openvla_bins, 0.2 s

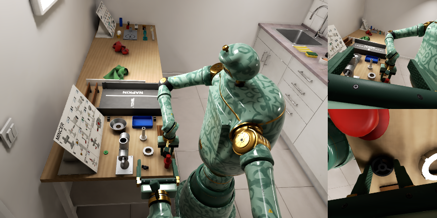R 15 249 1244, -8 76 65, -99 -1 -12, 43. L -26 191 773, -9 -65 75, 99 1 12, 110. Base. Camera 1811, 8 -76 -65

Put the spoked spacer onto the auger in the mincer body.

129 120 121 126 128 128 76 128 128 128 128 128 128 255 128 128 128
